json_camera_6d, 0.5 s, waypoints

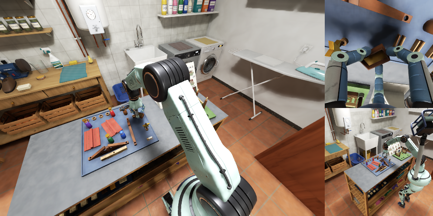R -174 42 775, 0 69 73, -20 -71 67, 36, tips 0 -26 146, 21 12 146, -23 14 146. Base. Camera 684, 0 -69 -73
{"arm": {"position": [-0.174, 0.042, 0.775], "rotation": [-0.979, 0.144, -0.142, -0.202, -0.713, 0.671], "gripper": 0.036, "thumb": [0.000, -0.026, 0.146], "index": [0.021, 0.012, 0.146], "middle": [-0.023, 0.014, 0.146]}, "base": [0.000, 0.000, 0.000]}

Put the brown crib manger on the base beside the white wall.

{"arm": {"position": [-0.054, -0.013, 0.759], "rotation": [-0.910, 0.300, -0.287, -0.415, -0.659, 0.627], "gripper": 0.020, "thumb": [0.000, -0.020, 0.144], "index": [0.018, 0.009, 0.144], "middle": [-0.018, 0.009, 0.144]}, "base": [0.000, 0.000, 0.000]}
